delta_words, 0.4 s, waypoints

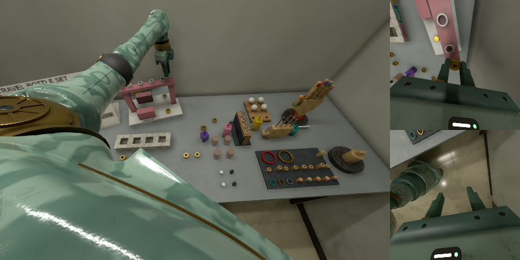R 479 392 -45, -1 100 0, 100 0 -7, 54. L -143 425 645, 0 100 1, 14 -1 99, 23. Base. Head 35 56. Camera 665, 0 83 56, 100 0 0

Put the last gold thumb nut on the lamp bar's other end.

R right 0 L right 7 down 6 near 3 close 23 B500500500 E500500
